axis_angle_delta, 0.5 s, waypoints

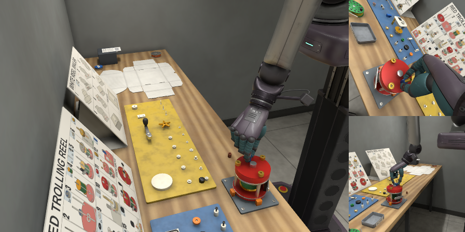R 353 226 119, 0 0 -100, 76 65 0, 3, tips 14 34 125, 16 58 125, 7 45 65, -10 42 58, -22 41 52. Base. Camera 629 773 614, -11 -84 -53, -99 15 -3

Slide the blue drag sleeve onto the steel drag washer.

position: 0.0 0.0 0.0; rotation: 0.98 0.18 0.02 0.3; gripper: 0.0; thumb: 0.3 0.9 -0.2; index: 0.1 -0.6 -0.2; middle: 0.0 0.0 0.0; ring: 0.0 -0.1 0.0; little: 0.0 0.0 0.0
base: 0.0 0.0 0.0
